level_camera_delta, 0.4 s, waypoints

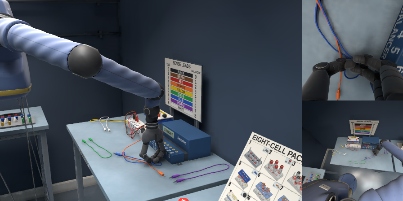R -9 681 1429, 0 100 -1, 82 1 57, 0, tips 0 -4 159, 15 10 157, -15 3 161. Base. Camera 690, -1 25 97, 100 2 0

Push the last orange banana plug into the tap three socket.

R500501500500500500529t500478501i500518503m500524499 B500500500
